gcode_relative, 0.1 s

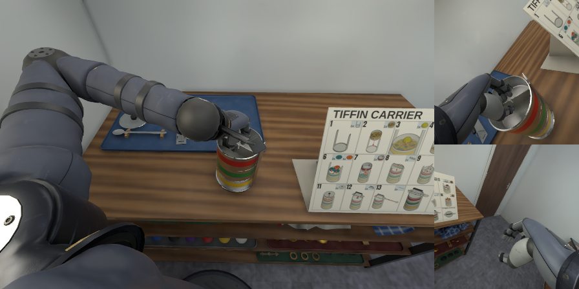R 208 -550 323, 35 -1 -94, 80 -52 30, 26, tips 15 26 124, 24 67 125, 6 67 125, -10 40 66, -21 39 59. L 443 160 156, 16 -2 -99, -99 6 -16, 16, tips 15 -31 124, 24 -62 125, 6 -62 125, -10 -40 64, -21 -39 59. Head 30 49. Camera 118 39 542, 57 33 -75, 50 -87 0

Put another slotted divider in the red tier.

T2 G91 G1 X0.0 Y0.0 Z5.5
